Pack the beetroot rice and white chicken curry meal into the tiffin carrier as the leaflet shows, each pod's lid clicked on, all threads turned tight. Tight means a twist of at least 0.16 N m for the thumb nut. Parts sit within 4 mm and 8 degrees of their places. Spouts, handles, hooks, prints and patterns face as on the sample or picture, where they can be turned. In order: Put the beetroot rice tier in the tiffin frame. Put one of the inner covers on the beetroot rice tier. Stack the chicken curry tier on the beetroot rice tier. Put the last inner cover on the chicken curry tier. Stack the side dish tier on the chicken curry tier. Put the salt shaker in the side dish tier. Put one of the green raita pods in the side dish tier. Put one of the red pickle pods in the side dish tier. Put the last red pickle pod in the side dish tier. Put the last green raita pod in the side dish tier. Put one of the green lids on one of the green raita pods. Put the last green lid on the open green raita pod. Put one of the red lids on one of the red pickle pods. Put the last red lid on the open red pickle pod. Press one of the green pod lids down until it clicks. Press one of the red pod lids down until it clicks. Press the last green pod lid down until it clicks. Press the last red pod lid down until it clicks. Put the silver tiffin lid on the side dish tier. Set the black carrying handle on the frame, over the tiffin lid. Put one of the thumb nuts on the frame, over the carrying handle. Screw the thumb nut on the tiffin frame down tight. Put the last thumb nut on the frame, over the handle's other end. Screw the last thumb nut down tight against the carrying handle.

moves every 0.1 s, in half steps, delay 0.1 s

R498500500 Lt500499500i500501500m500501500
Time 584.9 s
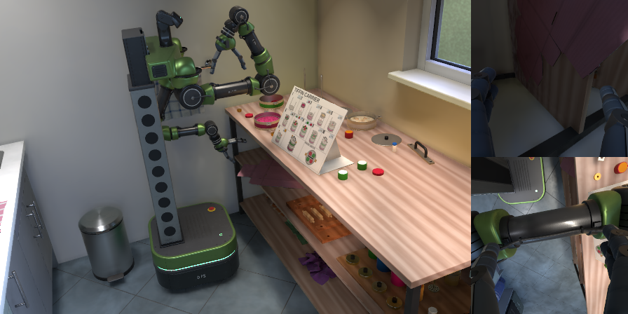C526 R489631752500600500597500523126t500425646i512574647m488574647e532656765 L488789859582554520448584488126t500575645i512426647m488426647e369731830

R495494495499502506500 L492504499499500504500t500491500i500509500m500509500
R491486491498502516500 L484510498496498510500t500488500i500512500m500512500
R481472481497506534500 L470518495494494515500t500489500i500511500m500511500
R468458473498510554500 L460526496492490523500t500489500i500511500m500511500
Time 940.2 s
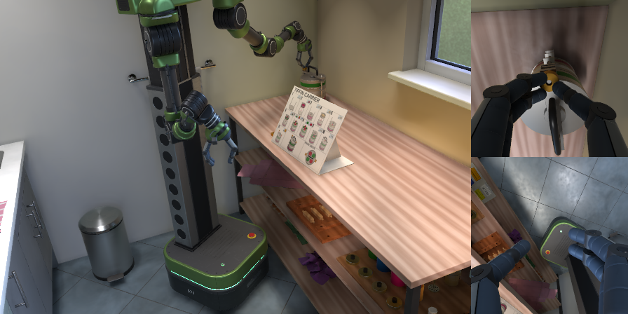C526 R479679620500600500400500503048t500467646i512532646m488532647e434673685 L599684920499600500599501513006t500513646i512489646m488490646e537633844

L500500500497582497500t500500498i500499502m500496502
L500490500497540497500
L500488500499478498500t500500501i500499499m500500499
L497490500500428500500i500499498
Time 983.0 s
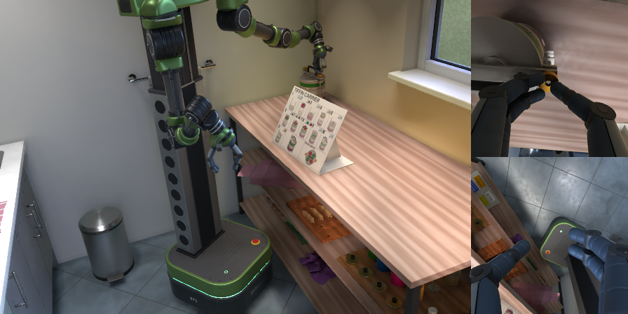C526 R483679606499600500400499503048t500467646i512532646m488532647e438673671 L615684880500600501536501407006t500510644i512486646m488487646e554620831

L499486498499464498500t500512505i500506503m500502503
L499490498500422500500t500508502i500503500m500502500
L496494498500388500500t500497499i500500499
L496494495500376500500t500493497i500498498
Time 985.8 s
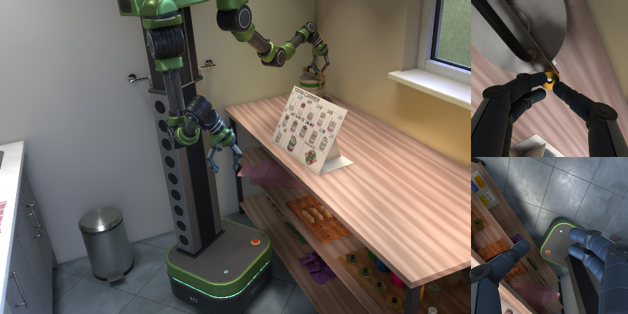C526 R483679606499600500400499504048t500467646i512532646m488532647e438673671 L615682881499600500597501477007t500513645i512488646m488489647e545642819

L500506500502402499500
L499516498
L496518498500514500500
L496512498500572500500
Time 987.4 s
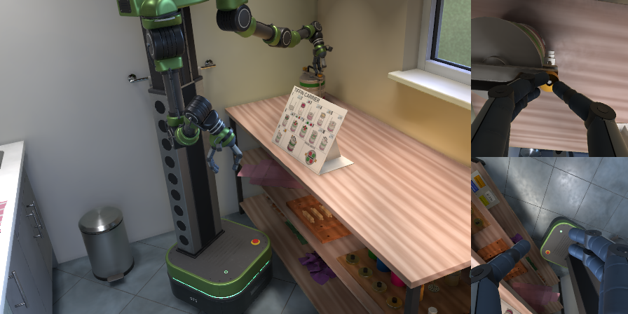C526 R483679606500600500400500503048t500467646i512532646m488532647e438673671 L615684881500600501537501407009t500513646i512491647m488482649e555619831

Li500493498
Lt500499499i500492500m500504498
L497498497t500498500i500500502m500506498
L496486495t500497502i500503503m500507498
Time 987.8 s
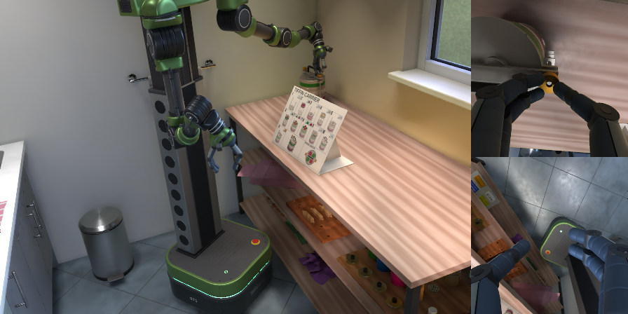C526 R483679606499600500400499503048t500467646i512532646m488532647e438673671 L615685881499600500537501407011t500513644i512484644m488487647e555619831

L497482497499474498500
L499484498500430500500t500499501i500504501m500503499
L497492497500392500500
L497496497500376500500m500498501
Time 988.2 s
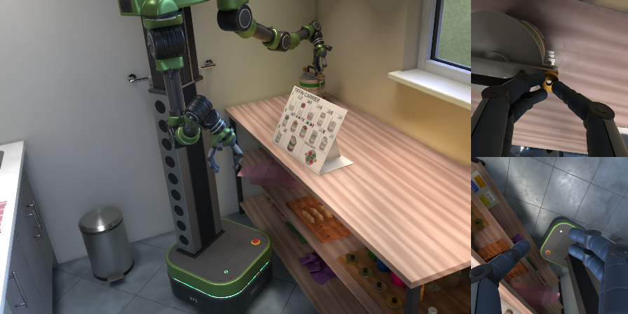C526 R483678606499600500400499503048t500467646i512532646m488532647e438673671 L616683881499600500551501414005t500511646i512487647m488491646e552626829

L497496497500372497500
L499498498500370497500t500501499
L499498498502370499500m500499500
L499498498500372500500
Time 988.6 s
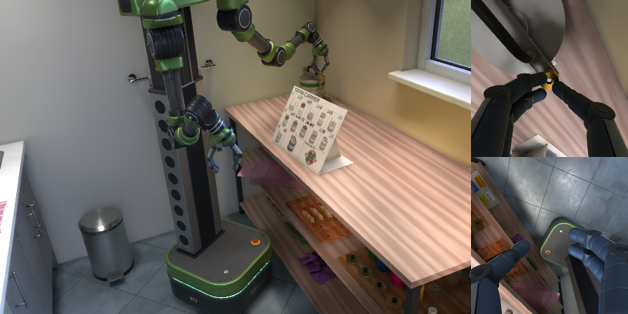C526 R483679606499600500400499504048t500467646i512532646m488532647e438673671 L615683881499600500597501475006t500512646i512489647m488489647e545642819

L498504501502400499500
L499516498500442497500
L497520500500506500500
L496514498500566500500
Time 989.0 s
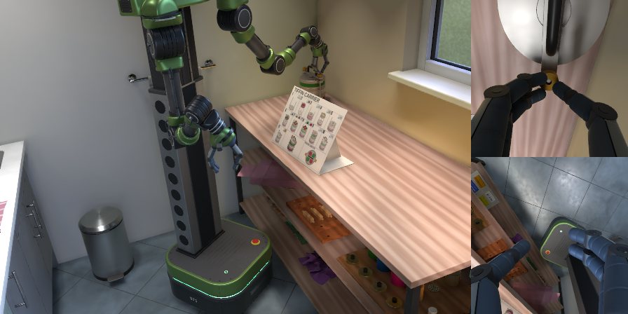C526 R483679606499600500400499503048t500467646i512532646m488532647e438673671 L616684881500600500593500538007t500513645i512489647m488489647e543649812

L496512498500608500500
L497510500499626498500i500499501m500498501
L499510498497632500500t500498500i500498501m500496502
L499510498497634500500t500497500i500497502m500495503
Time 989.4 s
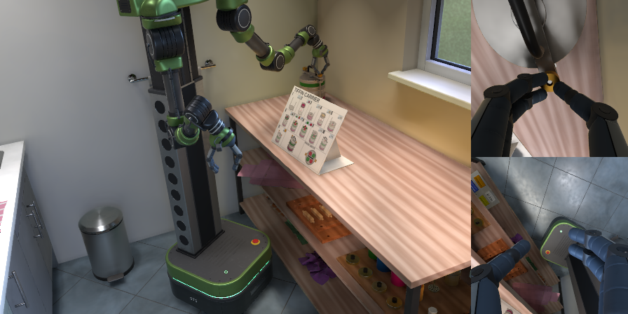C526 R483679606500600500400500503048t500467646i512532646m488532647e438673671 L615684880499600501599501488006t500513645i512490646m488490646e544644817

L499510498497632500500t500496500i500496502m500493503
L499510498496630498500t500496500i500495503m500492504
L499504498496604498500
L499492498496564498500
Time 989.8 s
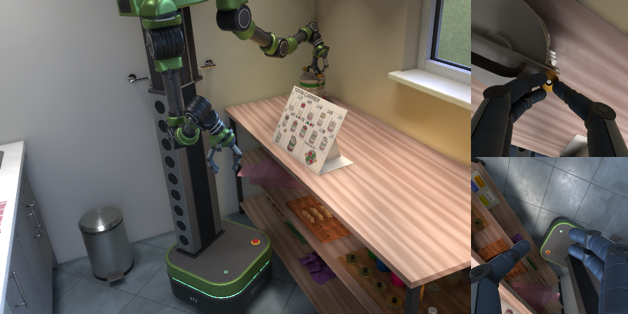C526 R483679605500600500400500504048t500467646i512532646m488532647e438673671 L615684880499600501560502420006t500512646i512489646m488489646e551628827

L499488498499504498500
L498490501499442498500t500503498i500502498m500501498
L496492498499398498500t500503499i500503498m500505497
L495492497499376498500t500503500
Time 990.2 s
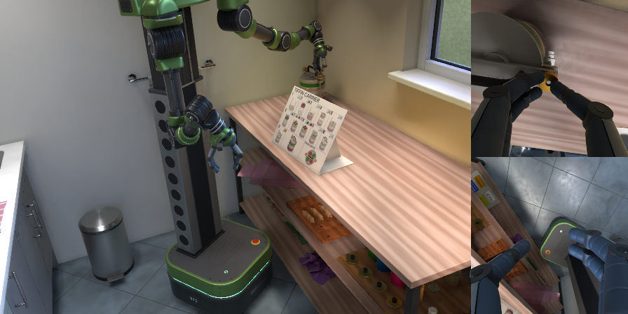C526 R483679606499600500400499503048t500467646i512532646m488532647e438673671 L616684881499600501550501413008t500510645i512486648m488484649e552625829

L496494495499372498500
L497496497499370498500
L500498500500370500500
L500500500502370499500
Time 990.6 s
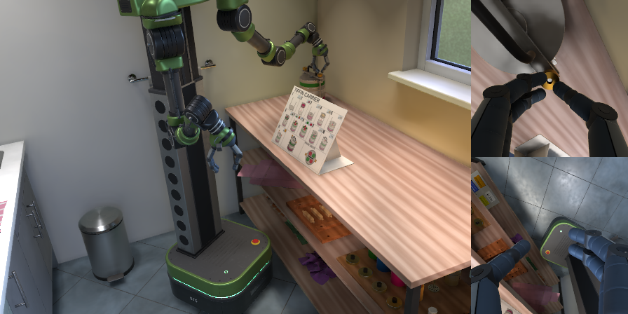C526 R483679606499600500400499504048t500467646i512532646m488532647e438673671 L615683881499600500596501473007t500513645i512488647m488489646e545641820

L500504500502396499500
L499516498502438499500
L497518497500500500500
L496514498500560500500
